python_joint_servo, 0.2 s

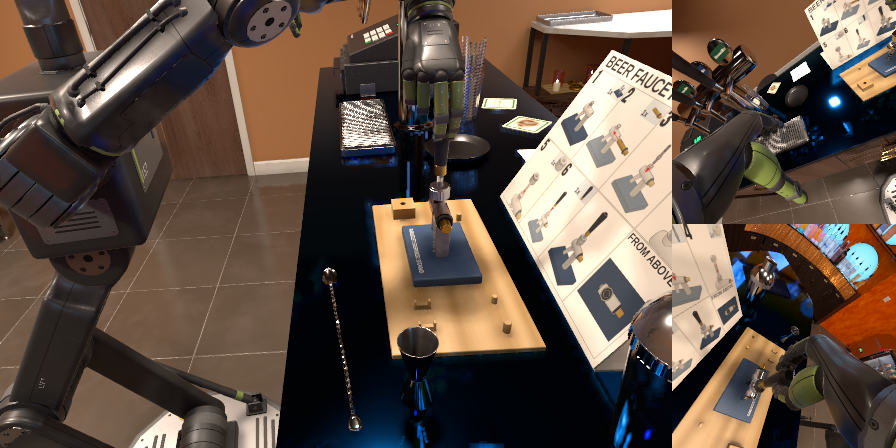R joints 125 3 -129 54 113 -114 134, 546 -158 1170, 0 0 -100, -21 -98 0, 18, tips 15 30 124, 23 62 125, 6 63 125, -10 42 56, -22 41 51. L joints 118 67 -58 127 101 -110 61, 322 262 1250, 0 0 -100, -100 0 0, 96, tips 15 12 123, 21 -106 124, 4 -106 125, -13 -107 122, -28 -104 102. Torso joints 439. Base. Camera 329 -750 1406, 8 85 -53, 99 -14 -8
right.servo_j([2.183, 0.050, -2.252, 0.942, 1.980, -1.984, 2.343])
right.gripper.move(0.018)
right.move_thumb(0.015, 0.030, 0.124)
right.move_index(0.023, 0.062, 0.125)
right.move_middle(0.006, 0.063, 0.125)
right.move_ring(-0.010, 0.042, 0.056)
right.move_little(-0.022, 0.041, 0.051)
left.servo_j([2.053, 1.170, -1.019, 2.216, 1.769, -1.927, 1.066])
left.gripper.move(0.096)
left.move_thumb(0.015, 0.012, 0.123)
left.move_index(0.021, -0.106, 0.124)
left.move_middle(0.004, -0.106, 0.125)
left.move_ring(-0.013, -0.107, 0.122)
left.move_little(-0.028, -0.104, 0.102)
torso.move(0.439)
base.move(0.000, 0.000, 0.000)

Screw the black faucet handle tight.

right.servo_j([2.248, 0.137, -2.207, 1.161, 1.871, -1.847, 2.183])
right.move_thumb(0.015, 0.028, 0.124)
right.move_index(0.023, 0.063, 0.125)
right.move_middle(0.006, 0.065, 0.125)
right.move_ring(-0.010, 0.043, 0.056)
right.move_little(-0.021, 0.041, 0.051)
left.servo_j([2.055, 1.168, -1.019, 2.217, 1.770, -1.928, 1.069])
